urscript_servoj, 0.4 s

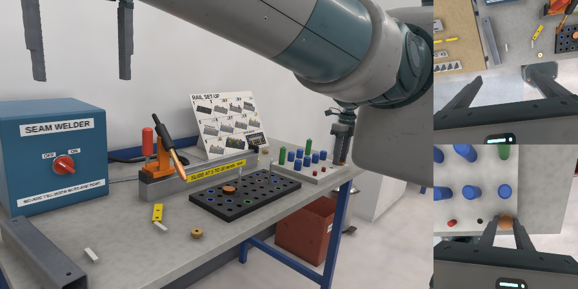R joints 82 89 -107 118 -102 69 -139, 391 -536 37, 0 0 -100, -18 -98 0, 39. L joints 160 77 -135 112 112 -108 32, 419 509 399, 0 0 -100, 0 -100 0, 128. Torso joints 775. Base. Camera -98 726 444, 67 -69 -28, -71 -71 6
servoj([1.4324, 1.5567, -1.8594, 2.0543, -1.7819, 1.1965, -2.4261]) # right
rq_move(178) # right
servoj([2.7952, 1.3432, -2.3511, 1.9461, 1.9462, -1.8814, 0.5617]) # left
rq_move(0) # left
set_torso([0.775])
set_base([0.000, 0.000, 0.0000])

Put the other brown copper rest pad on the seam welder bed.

servoj([1.4552, 1.5755, -1.8275, 2.0735, -1.7560, 1.2464, -2.4271]) # right
rq_move(198) # right
servoj([2.7962, 1.3444, -2.3508, 1.9468, 1.9460, -1.8826, 0.5618]) # left
set_base([0.000, 0.000, 0.0004])
